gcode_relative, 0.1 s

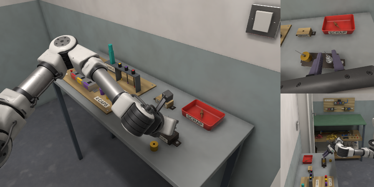R 719 -174 75, 74 19 -65, 25 -97 0, 26. Base. Camera 314 -517 566, 53 63 -57, 74 -67 -5

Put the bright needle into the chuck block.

G91 G1 X0.0 Y0.0 Z0.0 A0.0 B0.0 C0.0 S33.6
